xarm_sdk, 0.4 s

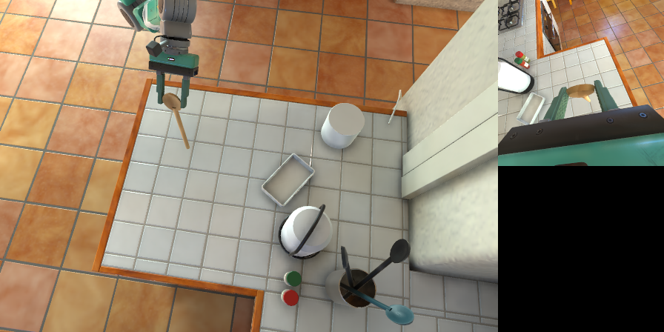R 363 -228 340, 25 -67 -70, -94 -35 0, 49. Base. Camera 756 -496 1086, -17 28 -94, 85 53 1
arm.set_servo_cartesian([362.7, -227.8, 339.9, 179.6, -45.7, -69.4])
arm.set_gripper_position(381)
base.move(0.0, 0.0, 0.0)

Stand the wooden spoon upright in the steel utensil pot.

arm.set_servo_cartesian([380.7, -233.6, 445.6, 179.6, -46.1, -69.6])
arm.set_gripper_position(369)
base.move(-0.1, 0.0, 0.0)
